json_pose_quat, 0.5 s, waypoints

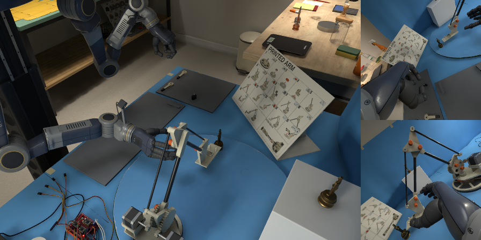R 527 56 155, 76 62 -20, 64 -76 11, 80, tips 15 1 124, 21 94 126, 4 97 125, -13 96 121, -27 93 108. L 323 389 251, 0 0 -100, -100 1 0, 7, tips 17 -31 106, 18 -63 108, 7 -44 74, -10 -41 66, -22 -39 60. Base. Camera 838 -548 816, -33 69 -65, 90 43 -1
{"right": {"position": [0.527, 0.056, 0.155], "rotation": [0.176, -0.714, -0.300, -0.607], "gripper": 0.080, "thumb": [0.015, 0.001, 0.124], "index": [0.021, 0.094, 0.126], "middle": [0.004, 0.097, 0.125], "ring": [-0.013, 0.096, 0.121], "little": [-0.027, 0.093, 0.108]}, "left": {"position": [0.323, 0.389, 0.251], "rotation": [0.002, -0.705, 0.710, -0.002], "gripper": 0.007, "thumb": [0.017, -0.031, 0.106], "index": [0.018, -0.063, 0.108], "middle": [0.007, -0.044, 0.074], "ring": [-0.010, -0.041, 0.066], "little": [-0.022, -0.039, 0.060]}, "base": [0.000, 0.000, 0.000]}

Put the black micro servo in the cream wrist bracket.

{"right": {"position": [0.537, 0.041, 0.155], "rotation": [0.280, -0.670, -0.394, -0.563], "gripper": 0.054, "thumb": [0.015, 0.014, 0.124], "index": [0.021, 0.082, 0.126], "middle": [0.004, 0.082, 0.125], "ring": [-0.013, 0.081, 0.121], "little": [-0.027, 0.082, 0.110]}, "left": {"position": [0.322, 0.389, 0.251], "rotation": [0.001, -0.705, 0.710, -0.002], "index": [0.018, -0.064, 0.108], "little": [-0.022, -0.040, 0.059]}}
